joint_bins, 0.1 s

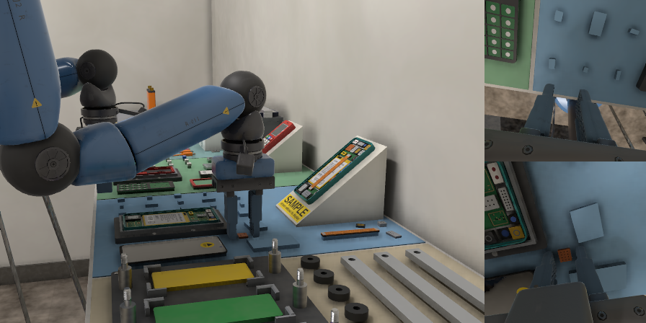R joints -23 2 105 0 -107 -67, 413 -71 8, 0 0 -100, 100 0 0, 28. L joints -26 -39 142 0 -103 -153, 187 162 39, 0 0 -100, 1 -100 0, 30. Torso joints 699. Base. Camera 224 -891 314, 22 95 -22, 97 -23 0

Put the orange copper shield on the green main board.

128 128 127 128 128 128 0 128 128 128 128 128 128 81 128 128 128 128
